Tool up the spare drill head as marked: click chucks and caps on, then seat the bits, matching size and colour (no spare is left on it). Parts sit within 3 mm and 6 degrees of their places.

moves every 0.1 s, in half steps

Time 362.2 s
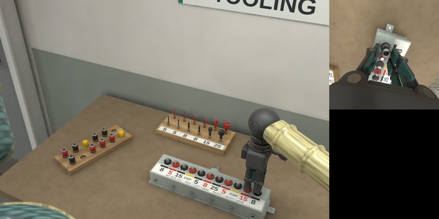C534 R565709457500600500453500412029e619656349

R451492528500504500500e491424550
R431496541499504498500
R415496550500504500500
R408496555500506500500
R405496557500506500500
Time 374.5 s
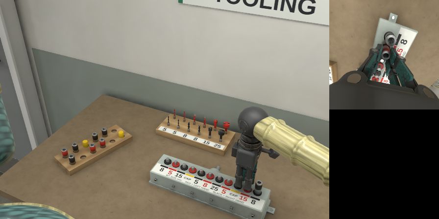C534 R559710461500600500453500412020e618647355

hold
R499494498500500500510
R499494498500500500509
hold
hold
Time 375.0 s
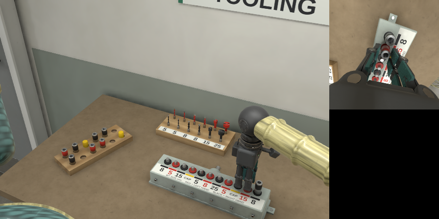C534 R559710460500600500453500412029e618647355

R498494501
R498484501
R494464502
R488444507
R470444522
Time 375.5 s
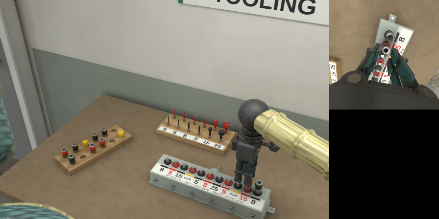C534 R558703461499600500453500412029e617644356

R447464538
R427486553
R413498562
R410504563e444412601
R411506565e439430601
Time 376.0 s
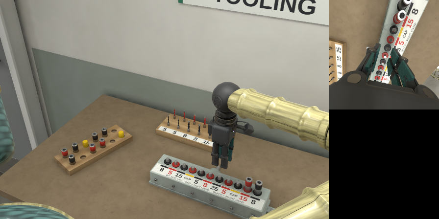C534 R539698475500600500453500412029e606618378

R412508564e436444598
R411508567e432452595
R411508565e430462594
R411506565e428470590
R411508565e426478587
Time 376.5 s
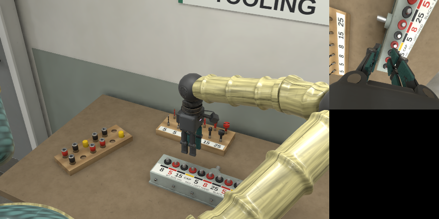C534 R515700493500600499453499412029e587605404

R411508567e423484584
R411508567e421488580
R411506567e420494576
R411506565e420500572
R412508564e418504568
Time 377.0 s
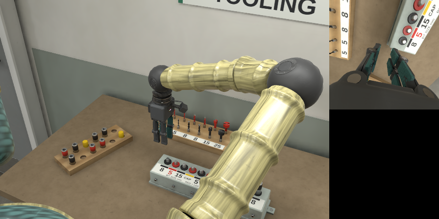C534 R491702511500600499453499412029e565602426

R413508566e416508567
R411508567e414512564
R411506567e413516560
R411506567502500499500e409520557
R411506567e408524555
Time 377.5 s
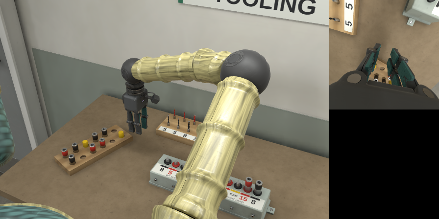C534 R470704527500600499453499412029e542606443

R411508567e407528551
R420514561e414530544
R436528549e428534536
R458532534e452532525
R483530516
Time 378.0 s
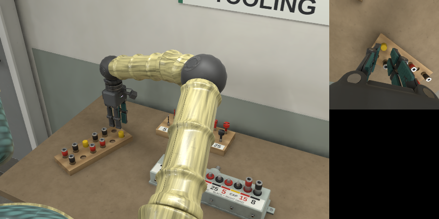C534 R449710543500600499453499412029e521614454

R498522505
R500512500
hold
R500502500
hold
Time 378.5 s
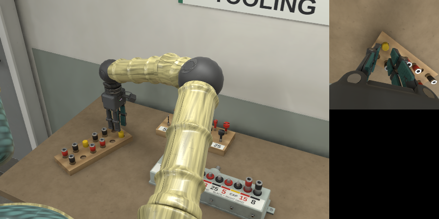C534 R448713543500600500453500412029e520616455

hold
hold
hold
R497506499
R497516499
R497532499
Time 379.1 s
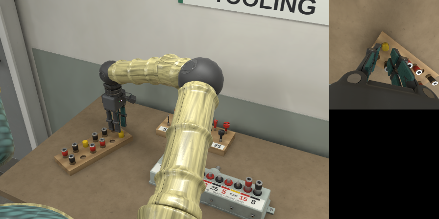C534 R448715543500600500453500412029e520617455

R500542500
R500538500
R500526500
R499512498
R501506497
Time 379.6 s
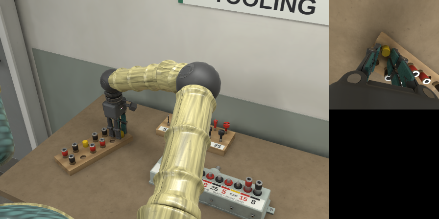C534 R448723543500600500453500412029e518620457

R500504500
hold
hold
R499498498500500500471
hold
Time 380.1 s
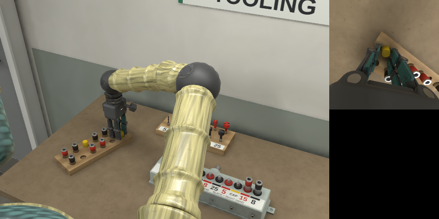C534 R448724543500600500453500412027e518620457

hold
R500500500
hold
hold
R500486500e507498497
R500470500e511494495
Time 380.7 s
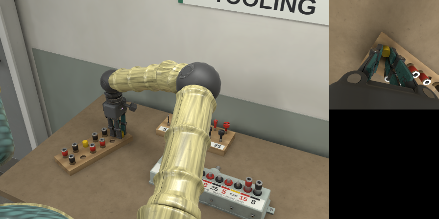C534 R448723543500600500453500412018e519620456

R503446497e510474489
R510430489e516456482
R534432472e544452472
R561450454e571458463
R581472441e589464455
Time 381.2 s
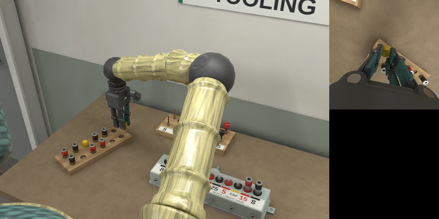C534 R455708538500600501453501412018e529610450

R589484433e594470450
R589488429e594474446
R589490429e593480442
R592490430e591484439
R592490430e589488435
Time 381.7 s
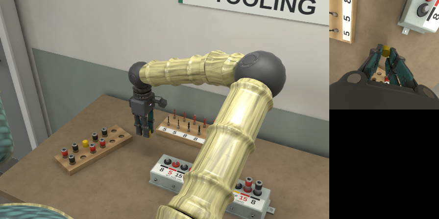C534 R477705521500600501453501412018e554603435

R592488430e588492431
R590488430e586496428
R590488430e585500424
R590490430e583506420
R592490430e583512416
